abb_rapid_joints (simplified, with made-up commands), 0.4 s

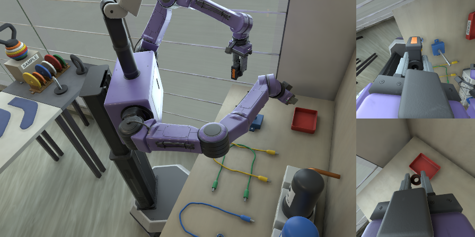R joints 96 23 83 77 -94 -57 53, 702 -18 1028, 63 31 -71, 44 -90 0, 28. L joints 151 18 32 93 -6 -85 95, 508 155 1106, 0 0 -100, 60 -80 0, 35. Torso joints 747. Base. Camera 325 -840 1838, -10 69 -72, 99 0 -14
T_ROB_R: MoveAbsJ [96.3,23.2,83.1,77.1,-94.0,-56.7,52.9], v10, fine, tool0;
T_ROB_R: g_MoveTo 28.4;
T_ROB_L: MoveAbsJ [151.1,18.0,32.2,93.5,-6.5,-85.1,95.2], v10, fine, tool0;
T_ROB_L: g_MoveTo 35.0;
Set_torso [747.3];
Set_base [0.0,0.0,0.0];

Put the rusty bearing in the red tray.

T_ROB_R: MoveAbsJ [86.9,19.2,82.6,63.4,-96.9,-45.8,40.0], v300, fine, tool0;
T_ROB_R: g_MoveTo 10.0;
T_ROB_L: MoveAbsJ [151.0,18.1,32.2,93.7,-6.7,-84.8,95.2], v10, fine, tool0;
T_ROB_L: g_MoveTo 9.9;
Set_torso [749.3];
